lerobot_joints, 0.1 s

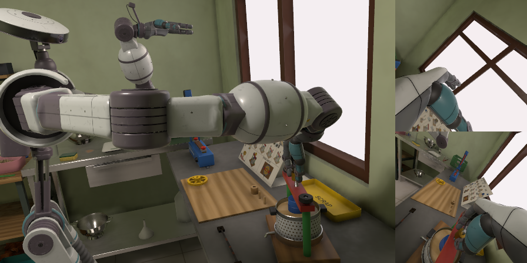R joints 103 68 -101 73 131 -69 -75, 686 -527 234, 1 2 -100, 35 94 2, 22, tips 21 36 153, 34 78 155, 9 79 155. L joints 74 16 -16 134 17 -110 112, 610 95 721, 71 -68 -17, -69 -72 3, 119, tips 21 14 152, 30 -130 154, 6 -130 154. Torso joints 556. Base. Camera 109 -1245 631, 35 90 -26, 92 -38 -11
{"right_j1.pos": 102.6, "right_j2.pos": 68.2, "right_j3.pos": -101.0, "right_j4.pos": 72.6, "right_j5.pos": 130.6, "right_j6.pos": -68.9, "right_j7.pos": -75.1, "right_grip.pos": 18, "right_thumb_x.pos": 21.4, "right_thumb_y.pos": 36.2, "right_thumb_z.pos": 153.4, "right_index_x.pos": 34.0, "right_index_y.pos": 77.8, "right_index_z.pos": 155.1, "right_middle_x.pos": 9.1, "right_middle_y.pos": 79.1, "right_middle_z.pos": 154.7, "left_j1.pos": 74.3, "left_j2.pos": 16.4, "left_j3.pos": -16.4, "left_j4.pos": 134.0, "left_j5.pos": 17.3, "left_j6.pos": -109.8, "left_j7.pos": 111.5, "left_grip.pos": 100, "left_thumb_x.pos": 21.4, "left_thumb_y.pos": 13.5, "left_thumb_z.pos": 151.9, "left_index_x.pos": 29.9, "left_index_y.pos": -129.6, "left_index_z.pos": 153.6, "left_middle_x.pos": 5.8, "left_middle_y.pos": -130.1, "left_middle_z.pos": 154.5, "t1.pos": 555.6, "forward.pos": 0.0, "left.pos": 0.0, "turn_left.pos": 0.0}

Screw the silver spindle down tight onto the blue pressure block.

{"right_j1.pos": 102.6, "right_j2.pos": 68.2, "right_j3.pos": -101.0, "right_j4.pos": 72.6, "right_j5.pos": 130.6, "right_j6.pos": -69.0, "right_j7.pos": -75.1, "right_grip.pos": 5, "right_thumb_x.pos": 22.4, "right_thumb_y.pos": 46.2, "right_thumb_z.pos": 150.5, "right_index_x.pos": 33.1, "right_index_y.pos": 73.3, "right_index_z.pos": 153.2, "right_middle_x.pos": 9.2, "right_middle_y.pos": 74.7, "right_middle_z.pos": 152.9, "left_j1.pos": 74.4, "left_j2.pos": 16.4, "left_j3.pos": -16.4, "left_j4.pos": 134.0, "left_j5.pos": 17.3, "left_j6.pos": -109.8, "left_j7.pos": 111.6, "left_grip.pos": 100, "left_thumb_x.pos": 21.3, "left_thumb_y.pos": 13.5, "left_thumb_z.pos": 151.9, "left_index_x.pos": 29.9, "left_index_y.pos": -129.5, "left_index_z.pos": 153.6, "left_middle_x.pos": 5.8, "left_middle_y.pos": -130.0, "left_middle_z.pos": 154.5, "t1.pos": 555.5, "forward.pos": 0.1, "left.pos": 0.0, "turn_left.pos": 0.0}
